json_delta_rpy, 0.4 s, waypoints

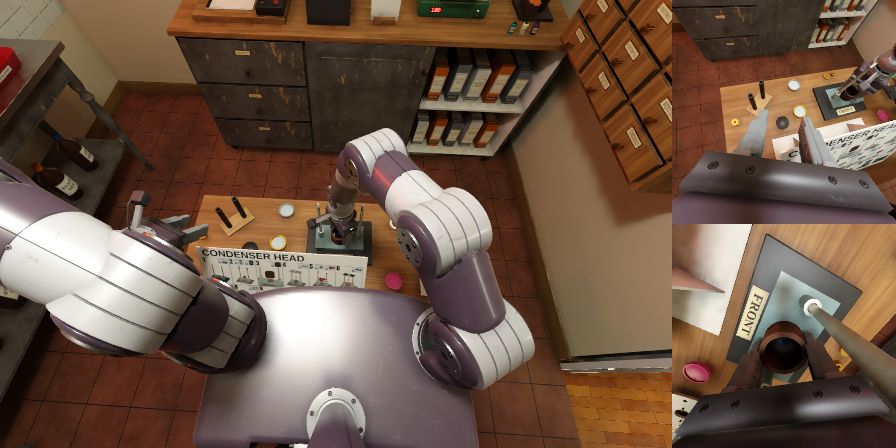R 406 11 79, -1 0 -100, 80 60 -1, 56. L 295 353 316, 64 -26 -72, -39 -92 -1, 44. Base. Head 3 63. Camera 4 5 932, 45 2 -89, 5 -100 0

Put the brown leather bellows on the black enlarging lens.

{"right": {"position": {"x": 0.0, "y": 0.0, "z": -2.2}, "rotation": {"roll": -0.3, "pitch": -0.5, "yaw": 0.0}, "grip": 0.94}, "left": {"position": {"x": 0.1, "y": -0.2, "z": -0.8}}, "base": {"forward": -0.1, "left": 0.0, "turn_left": 0.0}, "head": {"pan": -0.1, "tilt": -0.1}}
